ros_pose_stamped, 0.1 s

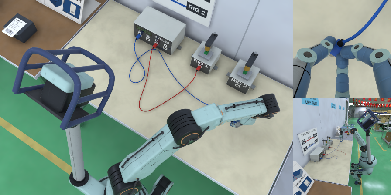R 481 -257 68, -1 28 -96, 99 12 3, 7, tips 0 -19 154, 2 5 142, -9 6 146. Base. Camera -175 -239 1355, 37 26 -89, 56 -83 -2
pose: {position: {x: 0.4807, y: -0.2566, z: 0.0681}, orientation: {x: -0.656, y: -0.741, z: -0.105, w: 0.098}}
gripper: {position: 0.0067}
thumb: {thumb_x: 0.0000, thumb_y: -0.0185, thumb_z: 0.1535}
index: {index_x: 0.0024, index_y: 0.0048, index_z: 0.1416}
middle: {middle_x: -0.0086, middle_y: 0.0056, middle_z: 0.1457}
base: {forward: 0.0000, left: 0.0000, turn_left: 0.000}

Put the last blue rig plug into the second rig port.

pose: {position: {x: 0.5021, y: -0.2628, z: 0.0697}, orientation: {x: -0.570, y: -0.783, z: -0.233, w: 0.090}}
gripper: {position: 0.0000}
thumb: {thumb_x: 0.0000, thumb_y: -0.0056, thumb_z: 0.1495}
index: {index_x: -0.0040, index_y: -0.0022, index_z: 0.1369}
middle: {middle_x: -0.0011, middle_y: 0.0003, middle_z: 0.1412}
base: {forward: 0.0001, left: 0.0000, turn_left: 0.000}
